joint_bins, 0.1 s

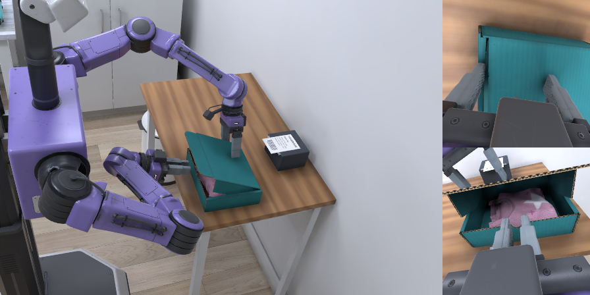R joints 69 20 72 128 -136 -143 159, 424 -3 95, 97 0 -26, 0 -100 0, 16. L joints 105 22 60 71 -33 -73 57, 599 69 88, 0 -31 -95, 1 -95 31, 90. Torso joints 677. Base. Camera 94 -995 1151, 30 68 -67, 95 -29 13

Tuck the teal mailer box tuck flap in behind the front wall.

116 122 142 127 134 119 120 44 128 128 128 128 128 128 128 245 128 128 128 128
